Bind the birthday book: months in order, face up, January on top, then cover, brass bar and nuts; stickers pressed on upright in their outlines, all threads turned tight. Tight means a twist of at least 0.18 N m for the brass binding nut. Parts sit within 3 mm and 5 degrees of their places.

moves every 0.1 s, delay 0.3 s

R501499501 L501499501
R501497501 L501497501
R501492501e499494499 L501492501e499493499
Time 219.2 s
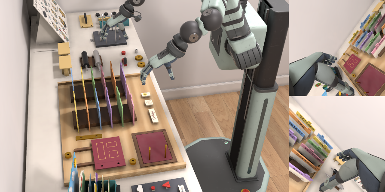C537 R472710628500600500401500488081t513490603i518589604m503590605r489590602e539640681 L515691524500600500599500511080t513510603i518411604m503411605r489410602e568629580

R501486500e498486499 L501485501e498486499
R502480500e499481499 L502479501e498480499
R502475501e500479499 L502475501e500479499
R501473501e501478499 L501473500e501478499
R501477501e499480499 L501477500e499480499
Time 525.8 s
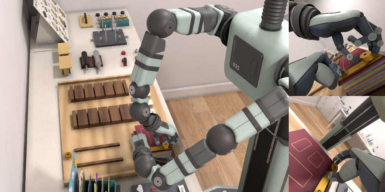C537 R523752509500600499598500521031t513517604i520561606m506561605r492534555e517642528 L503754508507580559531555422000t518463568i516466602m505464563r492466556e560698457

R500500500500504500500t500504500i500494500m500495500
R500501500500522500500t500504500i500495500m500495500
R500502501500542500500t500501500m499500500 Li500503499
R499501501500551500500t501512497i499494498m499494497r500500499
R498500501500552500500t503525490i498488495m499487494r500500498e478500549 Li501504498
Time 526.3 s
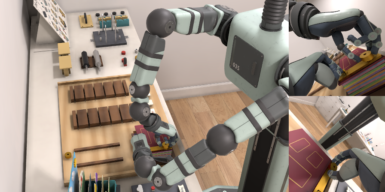C537 R523752508500600500600500507021t513522604i520554606m506556606r492534555e514642532 L503755508507580560531555422000t518463568i515465602m505464563r492466556e560698457

R499500499499552500500t504533485i497484493m499481491
R499500498499549500500m499480490r500500497
R497499497499531501500t507530485i497485494m499478489
Rt506529486m500477489r500500498 Li500503499
Rt507526488i498491497m500480492r500500498
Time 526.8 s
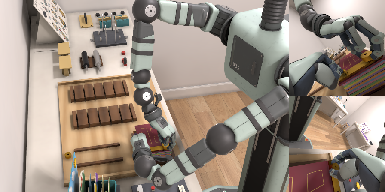C537 R524752509501600500564500423012t512528603i520548604m504557606r492534553e504642556 L502755508507580559532554422000t518463568i516467601m505464563r492466556e560698457

R496500497500500501500t505523490i497494498m495482493r500500498
R496500497t504517494i498496499m496486495
Rt502505498i500498499m501495498r500500501 Li501505497
R496500496500497501500t501499500i501499499m504499499 Li500502498
R496500497500479501500i500500499m503500499 Li500502499
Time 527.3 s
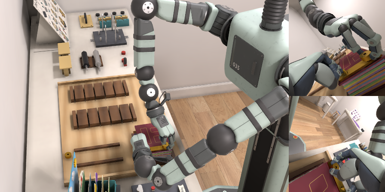C537 R524752509501600500556500417013t511527603i520548604m507558606r492534550e503642558 L502754508507580559532555422000t518463568i516467602m505464563r492466556e560698457

R497499497499458501500t500499500 Li500501499
R498499498499448501500i499500499m501500500
R499499498500446501500t499498500i499501499m501502500
R500499499500446501500t499494500i500507500m499506500r500500501
R500499500500449500500t500492500i500508500m497505499r500500503
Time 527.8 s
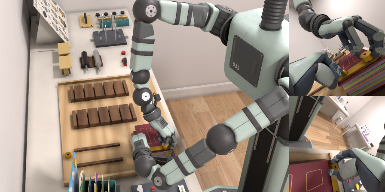C537 R523752508500600500593500464019t512524604i522552604m511559605r492534551e507641547 L502754508507580559531555422000t518463568i516466601m505464563r492466556e560698457

R500499500500468500500i499509501m496502500r500500503 Li500503499
Rt501497501i498505501m496499500r500500503
R500500501500498500500m497497501 Li501505498
R500500502i499499500m498498500
Rt500502500m499498500r500500501
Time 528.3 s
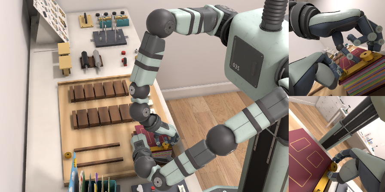C537 R523752508500600499598500521033t512517604i521562605m507564605r492534554e517642529 L503755508507580560531555423000t518463568i515465602m505464563r492466556e560698457

Rt500506500i500495500m500496500
R501500501m500495500 Li500503498
R501500502500501500500t500505500i500496500m500495500 Li500502499
R500499502500505500500t500505500i500495500m500494500
R500500501500522500500i500495500m500499500
